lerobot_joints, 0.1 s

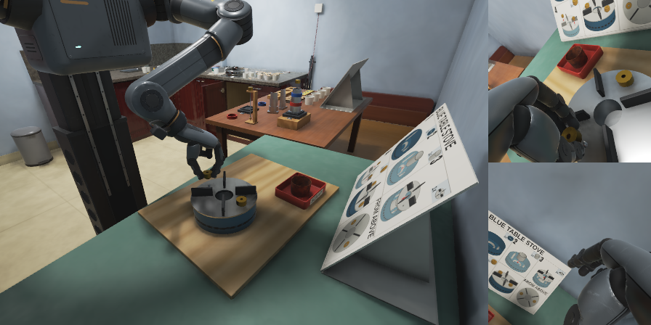R joints 111 35 -66 66 -103 90 -126, 598 69 558, 0 0 -100, 100 0 0, 96, tips 17 -13 122, 29 106 123, 6 107 125, -18 107 121. L joints 77 23 -102 107 59 -101 165, 444 -1 110, 0 1 -100, -52 -85 -1, 15, tips 17 -31 123, 25 -62 124, 6 -64 125, -14 -42 56. Torso joints 779. Camera 823 -386 424, -50 73 -47, 83 56 -1
{"right_j1.pos": 110.9, "right_j2.pos": 35.3, "right_j3.pos": -66.5, "right_j4.pos": 66.2, "right_j5.pos": -102.6, "right_j6.pos": 89.6, "right_j7.pos": -125.9, "right_grip.pos": 100, "right_thumb_x.pos": 16.8, "right_thumb_y.pos": -12.7, "right_thumb_z.pos": 121.9, "right_index_x.pos": 29.1, "right_index_y.pos": 106.0, "right_index_z.pos": 123.5, "right_middle_x.pos": 5.6, "right_middle_y.pos": 107.0, "right_middle_z.pos": 124.6, "right_ring_x.pos": -18.0, "right_ring_y.pos": 106.8, "right_ring_z.pos": 121.1, "left_j1.pos": 76.8, "left_j2.pos": 22.6, "left_j3.pos": -101.9, "left_j4.pos": 106.9, "left_j5.pos": 59.1, "left_j6.pos": -101.2, "left_j7.pos": 165.2, "left_grip.pos": 16, "left_thumb_x.pos": 17.0, "left_thumb_y.pos": -31.2, "left_thumb_z.pos": 123.4, "left_index_x.pos": 24.9, "left_index_y.pos": -62.1, "left_index_z.pos": 124.4, "left_middle_x.pos": 5.6, "left_middle_y.pos": -63.6, "left_middle_z.pos": 124.6, "left_ring_x.pos": -13.5, "left_ring_y.pos": -42.4, "left_ring_z.pos": 56.2, "t1.pos": 779.2}

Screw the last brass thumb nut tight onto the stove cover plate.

{"right_j1.pos": 110.9, "right_j2.pos": 35.3, "right_j3.pos": -66.5, "right_j4.pos": 66.2, "right_j5.pos": -102.6, "right_j6.pos": 89.6, "right_j7.pos": -125.9, "right_grip.pos": 100, "right_thumb_x.pos": 16.8, "right_thumb_y.pos": -12.7, "right_thumb_z.pos": 121.9, "right_index_x.pos": 29.1, "right_index_y.pos": 105.9, "right_index_z.pos": 123.5, "right_middle_x.pos": 5.6, "right_middle_y.pos": 107.0, "right_middle_z.pos": 124.6, "right_ring_x.pos": -18.0, "right_ring_y.pos": 106.8, "right_ring_z.pos": 121.1, "left_j1.pos": 75.9, "left_j2.pos": 22.0, "left_j3.pos": -102.8, "left_j4.pos": 105.5, "left_j5.pos": 58.1, "left_j6.pos": -100.2, "left_j7.pos": 165.0, "left_grip.pos": 1, "left_thumb_x.pos": 19.0, "left_thumb_y.pos": -50.0, "left_thumb_z.pos": 117.4, "left_index_x.pos": 23.9, "left_index_y.pos": -53.5, "left_index_z.pos": 121.6, "left_middle_x.pos": 5.6, "left_middle_y.pos": -53.8, "left_middle_z.pos": 120.5, "left_ring_x.pos": -13.4, "left_ring_y.pos": -42.5, "left_ring_z.pos": 56.1, "t1.pos": 779.1}
